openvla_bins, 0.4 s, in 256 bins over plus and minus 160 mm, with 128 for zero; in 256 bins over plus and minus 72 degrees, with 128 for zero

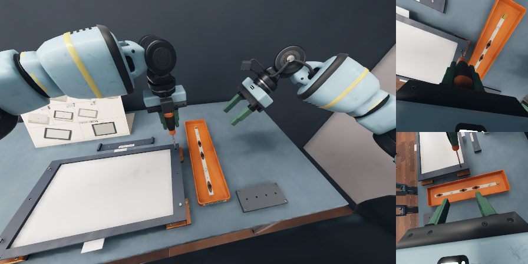R 112 -59 456, -64 62 46, -18 -70 69, 62. L -92 -27 445, 1 71 71, 95 -22 21, 29. Base. Head -10 45. Camera 493, 0 -71 -70

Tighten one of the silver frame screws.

128 128 128 128 128 128 143 127 128 128 128 193 192 1 128 128 128 128 128
